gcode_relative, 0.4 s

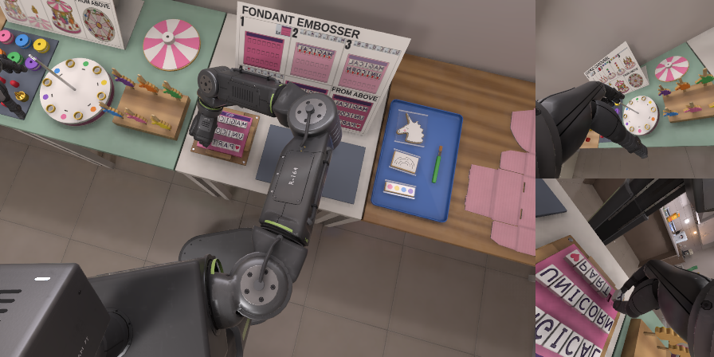R 458 -101 54, 11 23 -97, -91 41 0, 7, tips 13 25 104, 13 52 105, 6 37 53, -8 35 48, -18 34 43. L 511 205 350, 0 0 -100, -100 0 0, 81, tips 13 10 103, 18 -89 104, 3 -90 105, -11 -90 102, -24 -88 86. Base. Camera 140 -239 909, 20 -2 -98, -17 -99 -1

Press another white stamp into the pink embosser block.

T1 G91 G1 X-1.1 Y-0.5 Z-4.8 A-0.4 B0.9 C-1.2 S0.0
